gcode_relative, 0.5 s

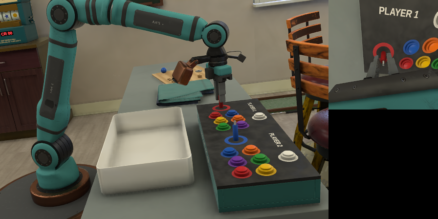R 737 -304 851, 0 0 -100, 15 -99 0, 20. Base. Camera 393 -1473 1238, 11 94 -32, 98 -16 -12

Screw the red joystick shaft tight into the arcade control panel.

G91 G1 X-0.1 Y-0.2 Z0.5 A-0.1 B-0.1 C59.7 S20.1
